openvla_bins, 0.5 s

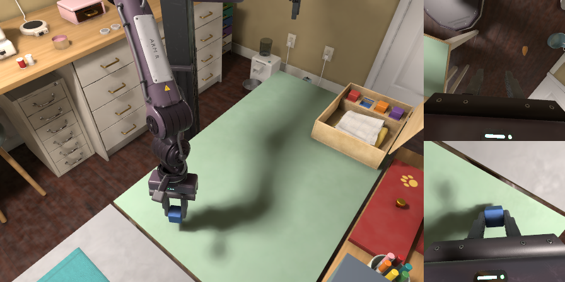R -94 183 783, -2 81 59, -99 -9 10, 33. L 370 -563 1339, 7 71 70, 41 -66 63, 41. Base. Camera 759, -1 -70 -72

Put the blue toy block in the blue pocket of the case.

151 105 125 128 122 121 0 128 128 128 128 128 128 95 128 128 128
